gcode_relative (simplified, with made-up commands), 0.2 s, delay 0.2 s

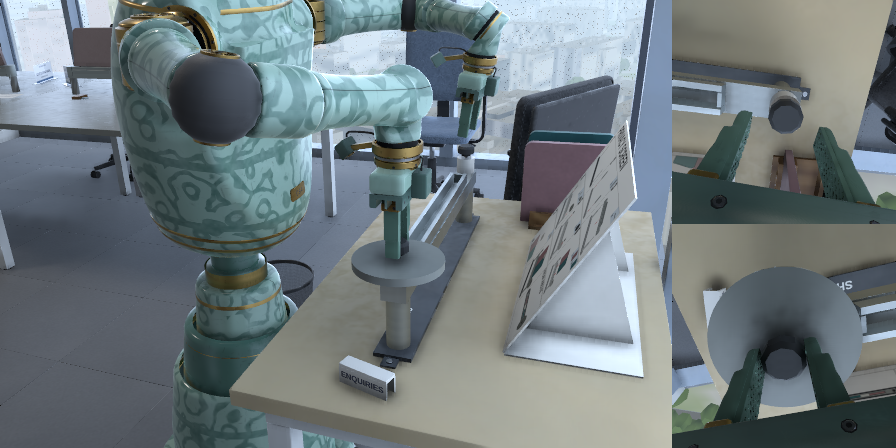R 402 -198 177, -1 -1 -100, -1 100 -1, 35. L 404 318 221, -14 3 -99, 8 100 2, 54. Base. Camera 644 -1009 559, -35 85 -38, 93 37 -4

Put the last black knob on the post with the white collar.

T1 G91 G1 X0.0 Y0.0 Z0.0 A0.0 B0.0 C0.0 S0.0
T2 G91 G1 X-0.2 Y1.2 Z1.4 A0.4 B-1.7 C14.7 S54.1
